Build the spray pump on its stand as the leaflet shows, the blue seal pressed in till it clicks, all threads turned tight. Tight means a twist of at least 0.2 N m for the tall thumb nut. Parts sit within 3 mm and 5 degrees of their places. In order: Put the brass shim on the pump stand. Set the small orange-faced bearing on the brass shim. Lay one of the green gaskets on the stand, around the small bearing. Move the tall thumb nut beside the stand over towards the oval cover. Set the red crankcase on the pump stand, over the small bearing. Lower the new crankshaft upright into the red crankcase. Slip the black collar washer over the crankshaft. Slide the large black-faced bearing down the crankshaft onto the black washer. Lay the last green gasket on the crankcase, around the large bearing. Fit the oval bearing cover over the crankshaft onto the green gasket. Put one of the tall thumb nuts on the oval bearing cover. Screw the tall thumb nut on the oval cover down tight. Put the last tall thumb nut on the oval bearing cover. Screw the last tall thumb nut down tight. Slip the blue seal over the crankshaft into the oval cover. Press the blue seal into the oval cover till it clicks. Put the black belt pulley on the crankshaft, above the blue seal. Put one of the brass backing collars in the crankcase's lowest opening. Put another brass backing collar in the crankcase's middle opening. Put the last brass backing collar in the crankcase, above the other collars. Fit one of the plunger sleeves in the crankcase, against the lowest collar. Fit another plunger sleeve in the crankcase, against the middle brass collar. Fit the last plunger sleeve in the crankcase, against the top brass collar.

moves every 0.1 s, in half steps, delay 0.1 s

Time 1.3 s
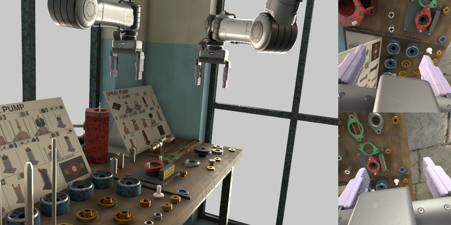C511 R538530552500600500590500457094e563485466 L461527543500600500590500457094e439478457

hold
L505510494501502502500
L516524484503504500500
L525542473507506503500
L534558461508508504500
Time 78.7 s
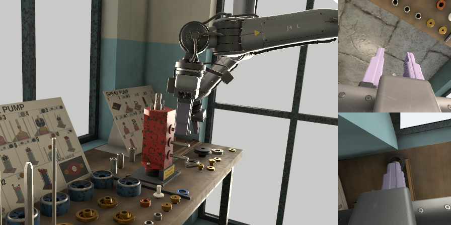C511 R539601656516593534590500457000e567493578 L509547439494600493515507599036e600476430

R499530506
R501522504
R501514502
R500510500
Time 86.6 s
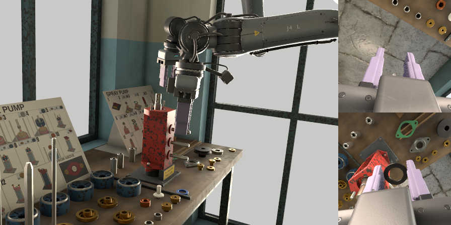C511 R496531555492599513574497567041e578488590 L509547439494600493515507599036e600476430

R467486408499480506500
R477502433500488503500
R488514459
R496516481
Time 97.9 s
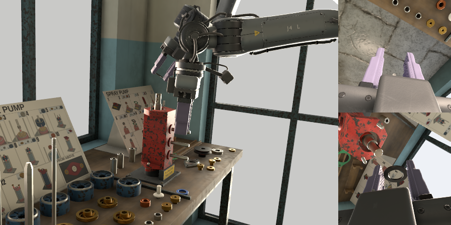C511 R490523535448585511419456461041e547482608 L509547439494600493515507599036e600476430

R506512498533448481500
R504512499532450480500
R507516500531452478500
R506518501527456479500
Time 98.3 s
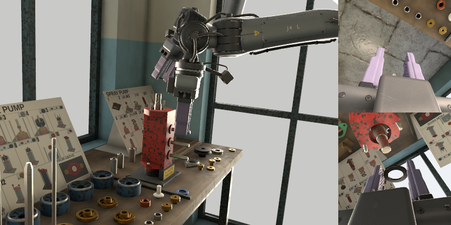C511 R491526535456589515441484421041e559488596 L509547439494600493515507599036e600476430

R503524500517470483500
R503530500510484490500
R500524500505492497500
R498514501
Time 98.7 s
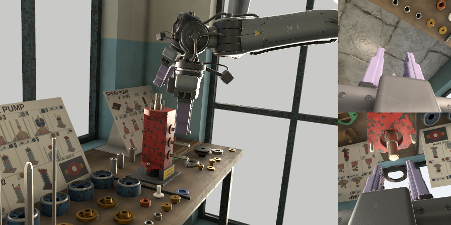C511 R492531535463591518456500410041e560490593 L509547439494600493515507599036e600476430

R500506500
hold
hold
R500500500
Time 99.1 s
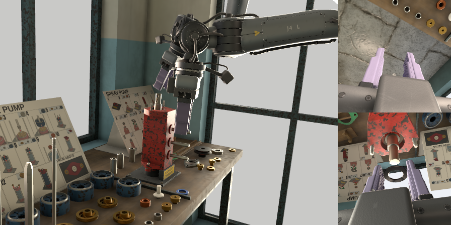C511 R492532535463591518458500409041e559489594 L509547439494600493515507599036e600476430

hold
Re492494516
Re481486533
Re476482539
Re477482536
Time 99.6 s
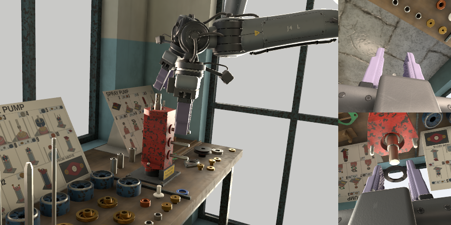C511 R492532535463591518457501410041e557488597 L509547439494600494515507599036e600476430

Re476482532
Re475482530
Re474482528
Re474484526
